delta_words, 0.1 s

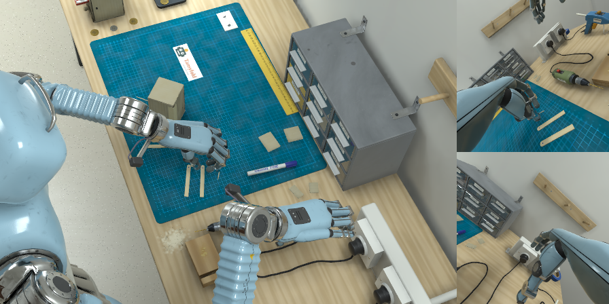R 204 1273 605, 0 100 0, 93 0 37, 108, tips 16 23 126, 25 155 127, 7 155 127, -11 156 122, -28 156 103. L -18 1416 840, -1 100 0, -100 -1 -3, 12, tips 16 -75 126, 25 -103 127, 6 -103 127, -11 -104 122, -28 -107 106. Camera 1484, 2 85 53, 100 -3 0

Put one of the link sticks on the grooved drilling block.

R right 0 L right 2 down 7 near 5 tipaway 0 open 1t500500500i500500500m500500500r500500500l500500500
